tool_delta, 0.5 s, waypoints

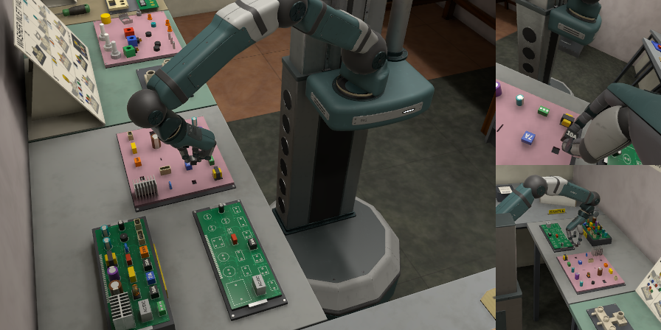R -128 812 925, -18 95 27, 97 14 18, 3, tips 15 32 124, 16 57 126, 6 44 67. Base. Camera 909, 0 67 74, 100 0 0

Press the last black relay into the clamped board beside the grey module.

R487516486521525571497t501512497i502488496m500501496 B500500500
